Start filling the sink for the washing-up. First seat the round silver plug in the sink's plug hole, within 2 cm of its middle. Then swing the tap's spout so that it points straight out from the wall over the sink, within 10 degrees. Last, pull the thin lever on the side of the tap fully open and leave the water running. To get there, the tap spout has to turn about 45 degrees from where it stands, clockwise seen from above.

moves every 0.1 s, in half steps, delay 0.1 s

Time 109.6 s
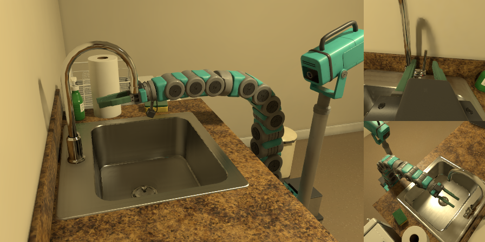C525 R433599483408511463464506593034e557597533

R420508471
R433502476
R452498483
R469502489499500503479
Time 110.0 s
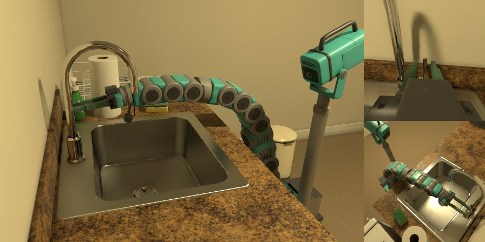C525 R416601477408512463464506593030e538603526

R484496494
R495494498
hold
hold
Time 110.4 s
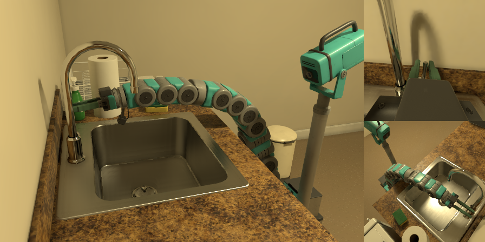C525 R413601475408510463464506593016e533605524

hold
hold
R502498499500500500497
R502498499500500500504
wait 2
R515500505503500501500
R526500511504500500500
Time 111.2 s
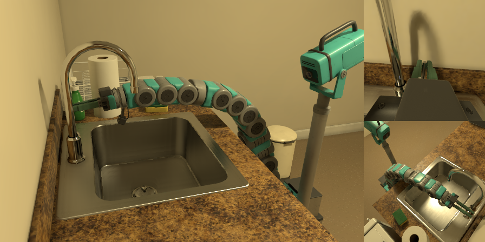C525 R413601476407510464464506593011e533605524

R536504513506498498500
R540508513506498498500
R543514514
R540518513506500498500
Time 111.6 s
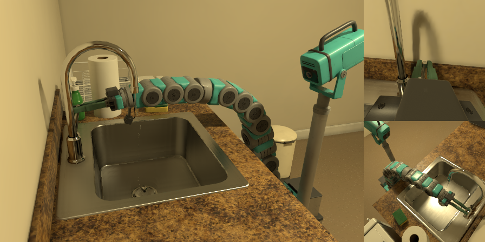C525 R419602478408511463464504593011e540603527

R536520513507498497500
R531522511507498497500
R523518508
R516514506504500498506
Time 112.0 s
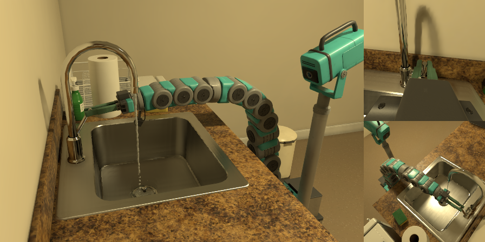C525 R427606480408512463463501593012e548601529

R509510505504502498504
hold
R506506504
hold
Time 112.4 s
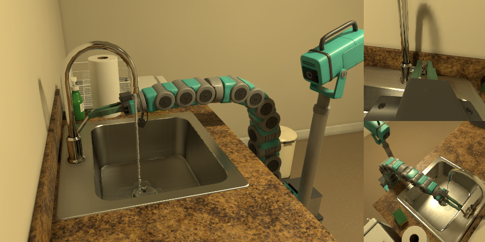C525 R428607480408512463463501593011e549601530

hold
hold
hold
hold
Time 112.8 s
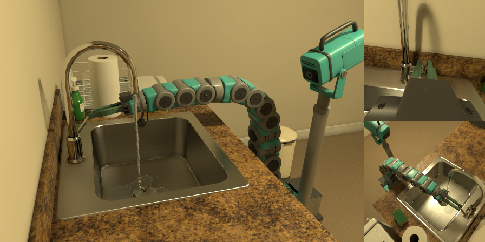C525 R428608480408512463463501593011e549601530

hold
hold
R506504504503500497523
R506502504
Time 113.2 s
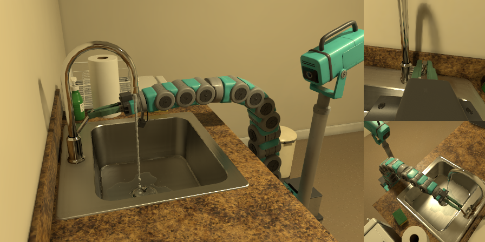C525 R428608480408512463463501593011e549601530

R506502504502502499500
hold
hold
hold
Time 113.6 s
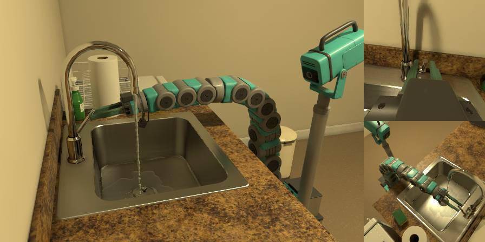C525 R429608480408514463463500593030e550601530

hold
hold
hold
hold
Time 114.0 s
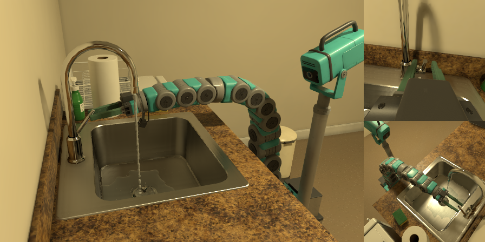C525 R429608481408514464463500593034e550601530

R522494510
R543492521
R562488533501500497500
R571492540502500495516
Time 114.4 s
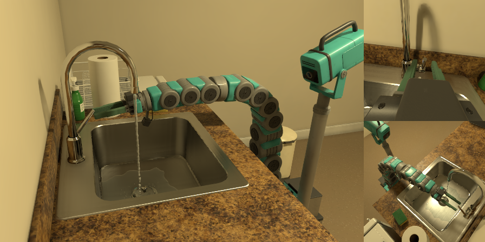C525 R432607482408513464463500593034e555600532

R578492547505500487500
R578496552510500476530
R580498555512500471500
R578500556512500471540
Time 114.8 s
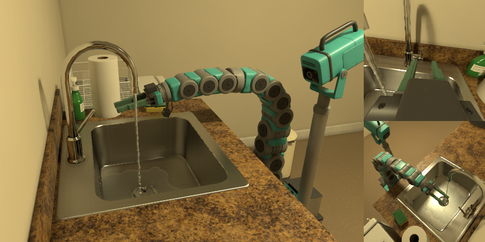C525 R450606492409522464463500593034e570595541

R572496552511500474500
R562498545508500477531
R545502535507500480500
R530502524505500485500
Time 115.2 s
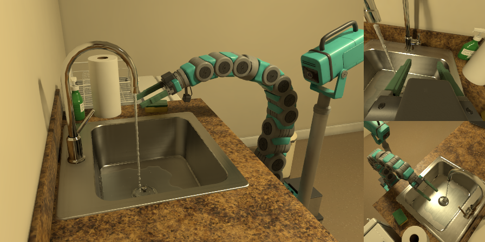C525 R466605503415540466463500593067e581591549

R514500513503500492500
hold
R501500502
hold
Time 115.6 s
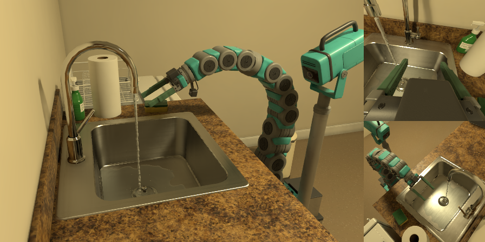C525 R470605507418546467463500593080e582590551

hold
hold
R498502501
hold
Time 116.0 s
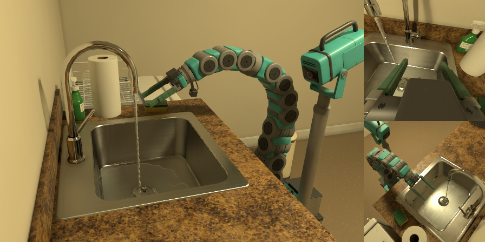C525 R470605506418547467463500593080e582590551

hold
hold
hold
R499500503
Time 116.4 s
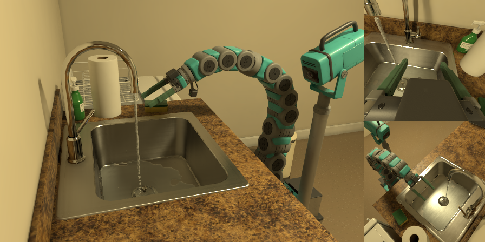C525 R470606506418547467463500593080e582590551

hold
hold
hold
hold
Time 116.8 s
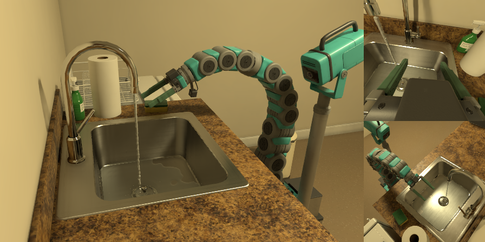C525 R470606506418547467463500593080e582590551

hold
hold
hold
hold
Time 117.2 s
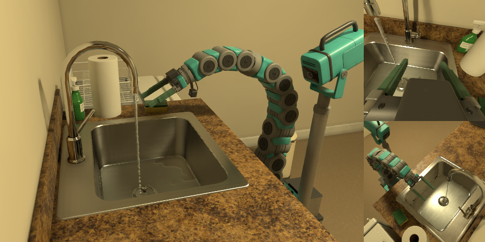C525 R470606506418547467463500593080e582590551

hold
hold
hold
hold
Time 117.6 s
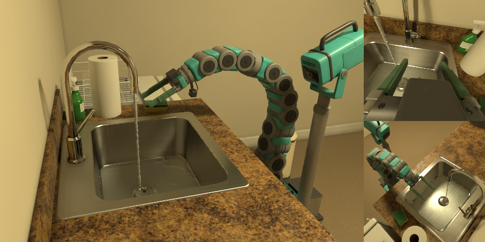C525 R470606506418547467463500593080e582590551

hold
hold
hold
hold
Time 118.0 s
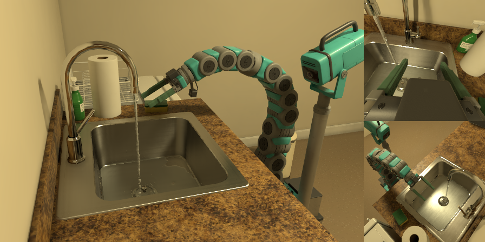C525 R470606506418547467463500593080e582590551

done
